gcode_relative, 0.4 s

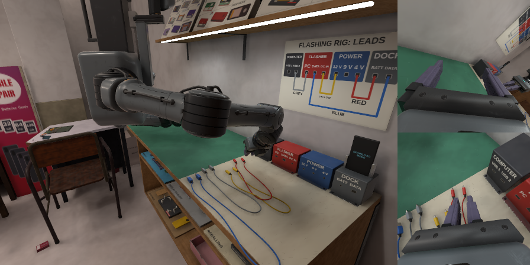R 526 -114 80, -7 70 -71, 100 10 0, 19. L 411 259 104, 98 -18 -7, -13 -87 47, 94. Base. Camera 256 -880 478, 6 93 -36, 100 -8 -3

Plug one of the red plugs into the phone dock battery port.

T1 G91 G1 X0.2 Y9.3 Z-18.6 A-0.1 B-0.3 C1.3 S18.7
